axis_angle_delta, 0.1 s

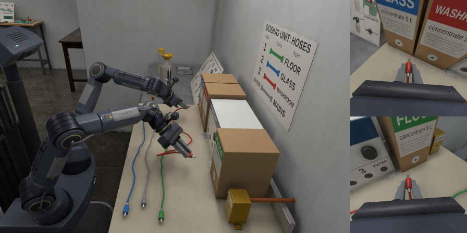R 621 -98 938, 69 -34 -64, -43 -90 0, 16. L 636 300 938, 71 32 -62, 41 -91 0, 16. Base. Camera 528 -839 1537, 5 86 -50, 100 -3 4

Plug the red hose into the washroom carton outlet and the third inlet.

right position: 0.8 3.2 -0.3; rotation: 0.00 0.01 1.00 9.5; gripper: 0.0
left position: 0.1 -1.8 -0.3; rotation: 0.00 0.01 -1.00 8.5; gripper: 0.0
base: 0.0 0.0 0.0
